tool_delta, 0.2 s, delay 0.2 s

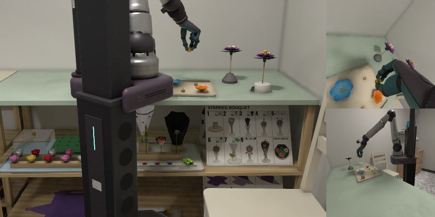R 122 266 1709, 0 100 -1, 85 1 52, 8, tips 15 36 124, 24 58 125, 6 58 125, -10 43 56, -22 41 51. Base. Camera 1243, 0 31 95, 100 -1 0

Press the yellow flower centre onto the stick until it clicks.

R488613468499500481492t501515495i499493498m500492497r500500500l500500500 B500500500
